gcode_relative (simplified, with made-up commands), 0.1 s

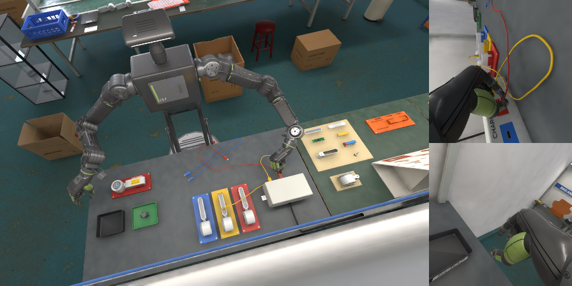R 454 -496 167, 33 -23 -92, 48 -80 37, 16, tips 15 25 124, 15 69 125, 6 43 74, -10 40 66, -22 40 59. L 526 440 49, 70 -3 -71, 3 100 -1, 0, tips 16 -38 124, 16 -55 125, 6 -44 74, -10 -40 66, -21 -39 59. Base. Camera 822 94 1043, -49 5 -87, 24 97 -7

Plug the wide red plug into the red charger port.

T1 G91 G1 X-0.3 Y-0.1 Z0.1 A0.0 B0.0 C0.0 S15.4
T2 G91 G1 X1.5 Y0.6 Z0.6
T2 M100 (thumb) 0.1 -2.4 -1.0
T2 M100 (index) 0.6 2.1 -1.0
T2 M100 (middle) 0.0 -0.1 -1.1
T2 M100 (ring) 0.1 0.0 -1.0
T2 M100 (little) 0.4 0.4 -1.3
M100 (base) -0.2 0.0 0.0
